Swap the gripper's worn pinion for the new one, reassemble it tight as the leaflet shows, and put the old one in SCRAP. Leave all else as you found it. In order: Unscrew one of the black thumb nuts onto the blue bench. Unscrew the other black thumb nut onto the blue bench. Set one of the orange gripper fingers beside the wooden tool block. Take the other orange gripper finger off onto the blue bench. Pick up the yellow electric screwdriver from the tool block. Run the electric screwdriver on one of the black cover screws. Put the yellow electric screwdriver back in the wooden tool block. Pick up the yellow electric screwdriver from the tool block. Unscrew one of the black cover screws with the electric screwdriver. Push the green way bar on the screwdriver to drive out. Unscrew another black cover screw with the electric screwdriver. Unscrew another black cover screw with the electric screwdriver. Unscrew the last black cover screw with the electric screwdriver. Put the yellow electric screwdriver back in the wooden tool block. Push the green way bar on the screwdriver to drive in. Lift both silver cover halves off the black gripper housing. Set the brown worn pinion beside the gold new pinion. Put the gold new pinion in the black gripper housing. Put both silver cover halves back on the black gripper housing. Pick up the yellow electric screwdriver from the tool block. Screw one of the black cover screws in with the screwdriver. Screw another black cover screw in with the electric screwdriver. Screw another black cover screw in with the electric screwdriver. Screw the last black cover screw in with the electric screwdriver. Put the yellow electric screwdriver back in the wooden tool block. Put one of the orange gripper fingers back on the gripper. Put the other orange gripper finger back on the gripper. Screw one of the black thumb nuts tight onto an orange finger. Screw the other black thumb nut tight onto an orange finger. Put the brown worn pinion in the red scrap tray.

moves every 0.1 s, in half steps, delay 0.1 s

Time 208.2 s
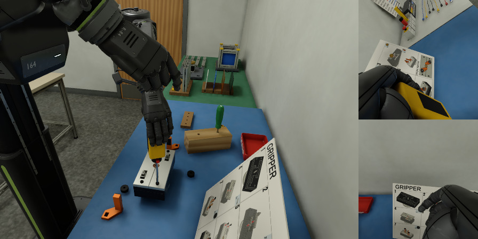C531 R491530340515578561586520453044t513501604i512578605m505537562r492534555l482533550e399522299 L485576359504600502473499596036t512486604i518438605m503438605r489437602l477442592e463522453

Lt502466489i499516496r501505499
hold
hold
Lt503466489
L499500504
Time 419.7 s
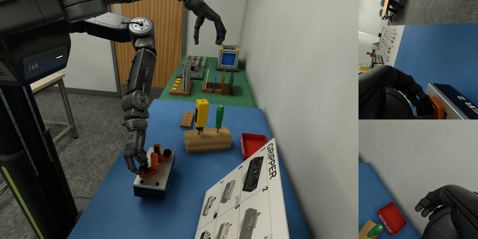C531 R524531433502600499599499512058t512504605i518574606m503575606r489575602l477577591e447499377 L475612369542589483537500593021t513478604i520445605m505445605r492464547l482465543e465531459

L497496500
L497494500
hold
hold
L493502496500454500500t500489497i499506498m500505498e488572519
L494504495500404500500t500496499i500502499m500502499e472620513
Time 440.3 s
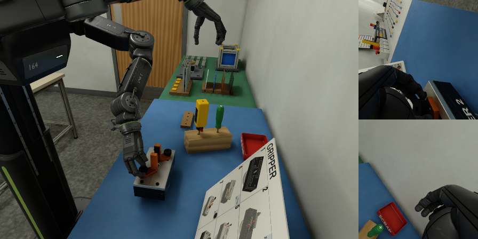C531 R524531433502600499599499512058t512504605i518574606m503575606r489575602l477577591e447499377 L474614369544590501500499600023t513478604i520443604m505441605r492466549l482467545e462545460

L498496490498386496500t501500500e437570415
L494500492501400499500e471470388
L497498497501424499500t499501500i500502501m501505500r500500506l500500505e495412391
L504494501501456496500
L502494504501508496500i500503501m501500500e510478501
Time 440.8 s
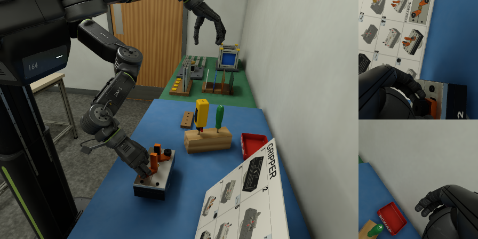C531 R524530433502600499599499512058t512504605i518574606m503575606r489575602l477577591e447499377 L474614368528590535423500564025t514479604i520442605m505441606r492467553l482467548e454547438

L496498507500566500500t500496500i499501500m500501499e524526575
L495498512500610500500t500489498i499503499m499504498r500500498l500500498e535532620
L498498514499634499500t501485497i499505498m499507498l501500498
L498498514499644499500r500500497
L497500513500646500500i499508498m500508498r500500498l501500498e547396555
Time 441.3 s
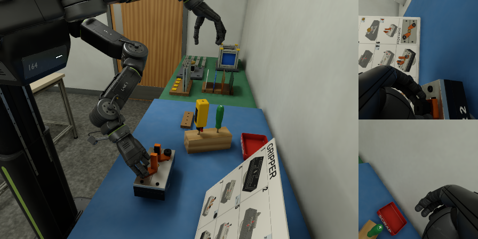C531 R524530433502600499599498512058t512504605i518574606m503575606r489575602l477577591e447499377 L474614369542589517463499593021t514477604i520443605m505443605r492466554l482467548e459550453

L499498507497592500500t499494498i500504499m500504498r500500499l500500499e530424527
L501496499497498500500t500501500i500499500m501500500r500500501l499500501
L501496493499416501500t500501500i500498500m500499500
L501496490499372501500t500502500i499497500m500498500l500500501e452600449
L501494490497368497500e436598424
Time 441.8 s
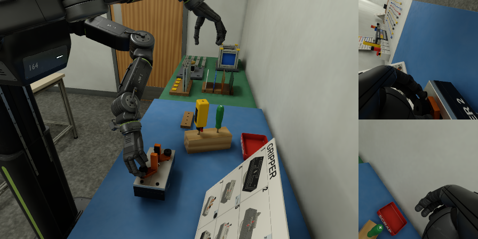C531 R524531433502600499599499512058t512504605i518574606m503575606r489575602l477577591e447499377 L474614369545589499503499600024t513478604i520442605m505442605r492467553l482467548e462545461

L499496492498382496500e433580416
L494500492500398500500e464490393
L497500495501418499500t499500500i501504500m500505500r499500502l500500502e490416387
L504494498501448496500
L503494503501494496500i500502500m500501500e507464483
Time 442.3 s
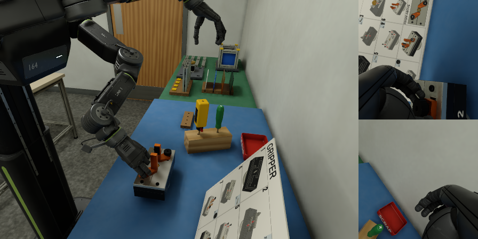C531 R524531433502600499599499512058t512504605i518574606m503575606r489575602l477577591e447499377 L474614368529590534424499565025t513479604i520442605m505442606r492467554l482467549e453548438

L496496507500554500500t500495499m500501499e522518562
L495498512500604500500t501489498i499502499m500503498r500500498l501500498e534534613
L497498513499632499500t501485496i499505498m500506497
L498498514499642499500t500488497r500500497
L498500511500646500500t499488497i500507499m500507498l501500498e548406567
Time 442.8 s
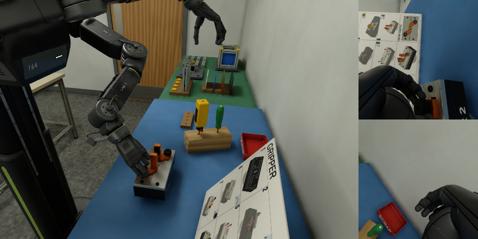C531 R524530433502600499599498512058t512504605i518574606m503575606r489575602l477577591e447499377 L474614369541589519459499591021t514477604i519443605m505443605r491467554l482467549e458550452

L501498508499608499500t499493499i500504500m500505499l500500499e534410531
L500496500497518500500t500499500i500501500m500501500r500500501l500500501
L500496494497430500500t501501500i499498500m500499500
L501498490499378501500e455598455
L502494489496366499500e439598427
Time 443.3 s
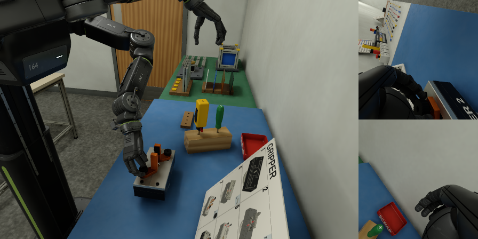C531 R524531433502600499599499512058t512504605i518574606m503575606r489575602l477577591e447499377 L474614369545589498507499600023t514478604i520443605m505442605r491467553l482467548e463544461

L501494490497378497500e431584418
L494498492499394499500e457512401
L496500496501412499500t499500500i501503500m500503500r500500502l500500502e486426386
L501496499501444496500t499497500i501501500m500501500l500500501e503408409
L504494501501484496500t499492498i500504499m500504498r500499500l500500499e506452466
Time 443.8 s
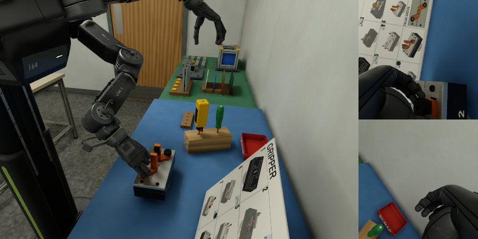C531 R524531433502600499599499512058t512504605i518574606m503575606r489575602l477577591e447499377 L474614368530590532428499570024t514478604i519442605m505441605r491467554l482467549e453553443

L498496506501544499500t500486496i499505498m500506497r500500497e518512548
L496498510501594501500i499505499m500507498l501500498e529540606
L497498513500628500500t500487496i499505499r500500498l501499498e540516629
L498498514499640499500r500500498e547472616
L499498513499646499500t499488497i500506499r500500498l500500498e549418578
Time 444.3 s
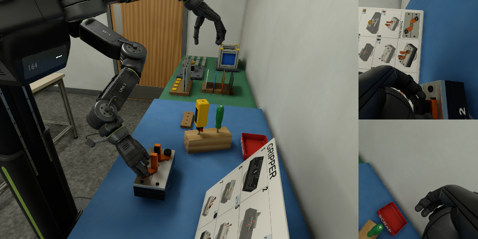C531 R524530433502600499599498512058t512504605i518574606m503575606r489575602l477577591e447499377 L474614369540589521455499589021t514476604i519443605m505442605r492467552l482467547e458550451

L501498511499624499500t499492498i500504499m500505498l500500499
L500496503497538500500t500498500i500501500m500501500r500500501l500500501
L501496496497446500500t500501500i499499500m500499500e480560496
L499496492499384501500t500501500i499498500m500499500
L501494490499364499500m500499500
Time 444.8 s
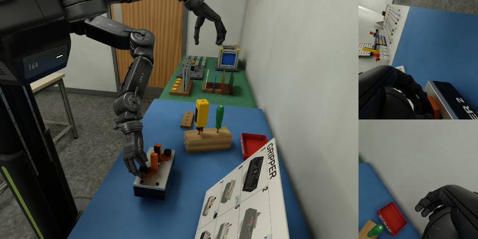C531 R524531433502600499599499512058t512504605i518574606m503575606r489575602l477577591e447499377 L474614369545589496511499599023t514477604i520443605m505442605r492467552l482466547e463543461

L501494490497374497500e431590418
L495498490499392499500e450532405
L495500493501408499500t498501500i501501500m500502500r500500503l500501503e480440386
L500498497501438496500t498499500i501500500m500501500e500410404
L504494501501472496500t499494499i500503500m500504499r500500501l500500501
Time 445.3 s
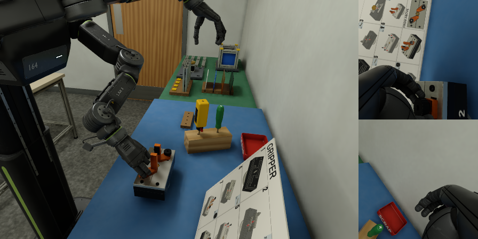C531 R524531433502600499599499512058t512504605i518574606m503575606r489575602l477577591e447499377 L474614368531590531430499571025t514478604i519441605m505440605r492467553l482467548e453554444

L500496506501532499500t500488497i499505499m500506498r500500498l501500498e516500533
L495498509501586501500t501486496i499506498m500507497e527538599
L497496513500624500500t500486496i500507498r500500498l501500498e539526631
L498496514499640499500m500507498r500500498l501500498e545482621
L499498513499644499500t500488497r500500498e548430588
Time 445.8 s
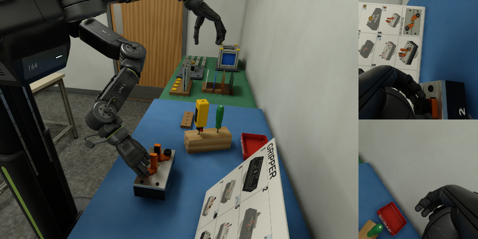C531 R524531433502600499599498512058t512504605i518574606m503575606r489575602l477577591e447499377 L474614369541589518461499592021t514476604i520442605m505442605r492467552l482467547e459549455

L496500510499640499500r500500498l500500498e543382533
L501496508497600500500e528392501
L503494505496552502500t501487496i499505499r500500498l500500498
hold
hold
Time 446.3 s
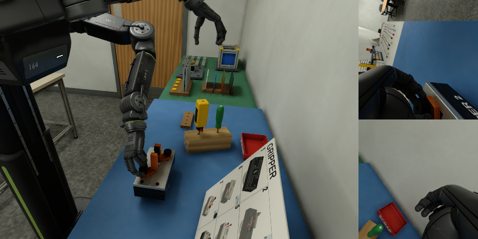C531 R524531433502600499599499512058t512504605i518574606m503575606r489575602l477577591e447499377 L475614369543589484536500593020t513475604i521443605m505442605r492467549l482467545e465533460

L497496500
L496498499500496500500t500490497i499505499m500506498r500499499l500499499
L494498495501458501500t500496499i499502499m500502499l500499500e490560515
L494498492500410500500t500501500i500499500m500499500r500500501l500500501e472608510
L497496492500374500500t500501500m500499500r500501501l500501501e458622478
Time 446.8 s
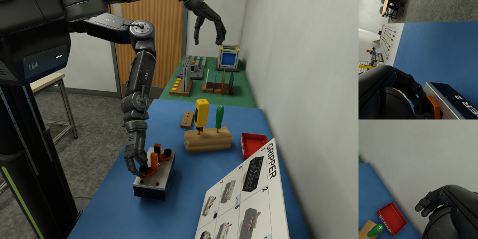C531 R524531433502600499599499512058t512504605i518574606m503575606r489575602l477577591e447499377 L474614369543589489524500597022t513476604i520443605m505442605r492466548l482466544e464541461

L501494490498360496500t501501500i500498500m500498500e441612443
L501494490498370496500e430600422
L497496492500388497500m500499500e442554411
L494500495500404500500t499501500m500501500r500500503l500500503e478452387
L500498497500430497500i500504500m500505500r500499506l500500506e498410400
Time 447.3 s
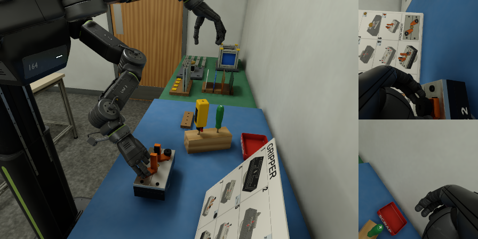C531 R524530433502600499599499512058t512504605i518574606m503575606r489575602l477577591e447499377 L475614369536590526442499582026t513479604i520440605m505440605r492467549l482467545e454557450

Lm501500500
L500496506501520496500m500499500e512490516
L495498509501578499500t500496499i499500500m500502499e525534589
L494498513500618500500t501490498i499501500m500505499r500500498l501500498e539530625
L498498514500636500500t501485497i499505499m500508498e546490623
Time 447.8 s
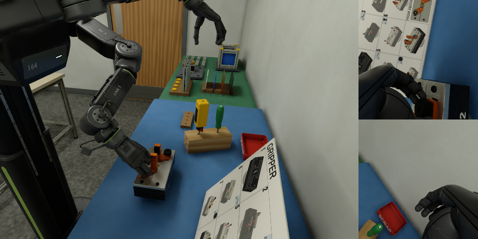C531 R524530432502600499599498512058t512504605i518574606m503575606r489575602l477577591e447499377 L474614368533589531433500574025t513479604i520443605m505441605r492466555l482467550e455549443

L498498514499644499500i499506498r500500497e548440596
L498500511500644500500t499489497i499507498m500507498l500500498e545390545
L498498506497576500500t500496499i500503499m500503499r500500499l500500499
L501496499496480502500t501501500i500499501m501500500r500500501l500500501
L498496493497402500500t501501500i500498501m500499500e466590481
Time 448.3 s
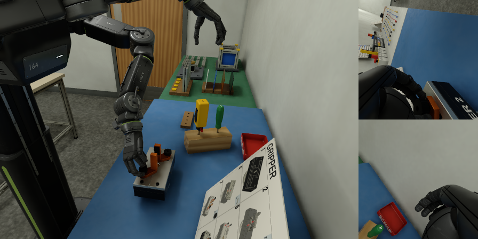C531 R524531433502600499599499512058t512504605i518574606m503575606r489575602l477577591e447499377 L474614369545589490523499597021t513476604i520443605m505442605r492466552l482467547e464538461

L499496492497366500500t501501500i500498500m500498500
L501494490497368497500e433596422
L498496490499384499500e437566412
L494500492500398500500t499501500i500501500m500501500r499500502l500500501e471466386
L498498496501424499500t499500500i500501500m500501500e495412391
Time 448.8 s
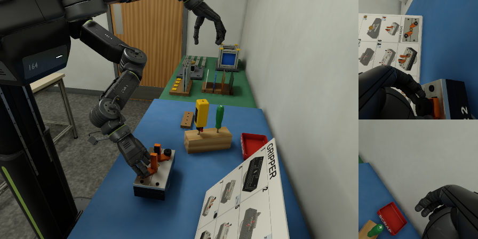C531 R524530433502600499599499512058t512504605i518574606m503575606r489575602l477577591e447499377 L475614369537590525445500583026t514479604i520441605m506440605r492466553l482467549e454557451

L506494500t499495499i500502499m500503499r500500501
L503494505503514497500t500490498i499504499m500505498r500500498l500500498e512482508
L496496507501572499500t501486496i499506499m499507498e523530582
L495498512500614500500r500500498l501500498e536532623
L497498513499636499500i499507498r500500498l501499498e544494625
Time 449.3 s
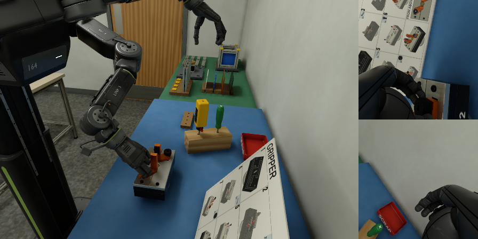C531 R524530432502600499599498512058t512504605i518574606m503575606r489575602l477577591e447499377 L474614368535589529438499579021t514476604i520442605m505442605r492466553l482467548e457550449

L498498514499644499500t499488497m500506498r500500498e548444599
L498500511500646500500t499489497e547392550
L499498507497584500500t499495499i500503500m500503499
L501494499497488500500t501500500i500499501m500500501r500500501l500501501
L499496492497408500500t501501500i500498500m500499500e468586482
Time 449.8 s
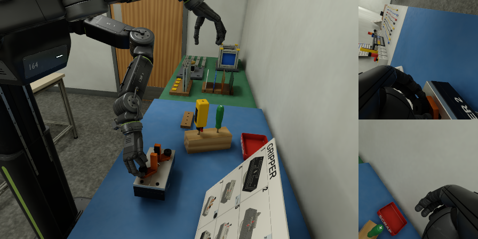C531 R524531433502600499599499512058t512504605i518574606m503575606r489575602l477577591e447499377 L474614369545589491522499597021t513476604i520443605m504442605r492466551l482466546e464539461

L499496489497370500500
L501494490497368497500e435598423
L498494490497382497500e434574415
L494500492500396500500e469474387
L497498495501422499500t499501500i500503500m501504500r500500503l500500503e493412390
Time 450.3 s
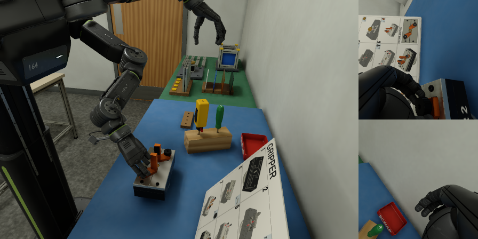C531 R524531433502600499599499512058t512504605i518574606m503575606r489575602l477577591e447499377 L475614369537590524446500584025t514478604i520440605m504441605r492466552l482467547e454557451

L506494500502454494500t499499500i500499500m501501500
L503494505501506496500t499494499i500501500m500504499r500500501l500500501e510476498
L496496507500566500500t500487497i500504499m500505498r500500498l500500498e523528577
L495498512500612500500t500491498i500503500m500504499l501500498e537532621
L497496513499636499500t500491498i500503500m500505498r500500498l501499498
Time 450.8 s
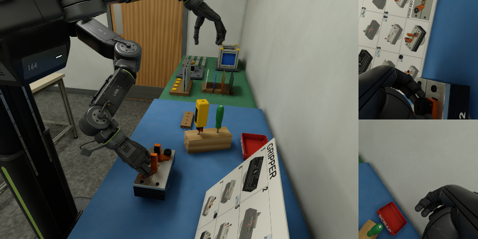C531 R524530432502600499599498512058t512504605i518574606m503575606r489575602l477577591e447499377 L474614368532589532430499572022t514476604i520442605m505442605r492466554l482467549e455548442

L499498513499644499500t499490497i499504499m500506498r500500498l501499498
L496500510500646500500t499489497i499505499r500500498e547396555
L498498506497592500500t499495499i500503500m500503499r500500499e528426525
L500496500497498500500t501500500i501499500m501500500r500500501l500501501
L498496493499416501500t501501500i500498500m500499500e471580485
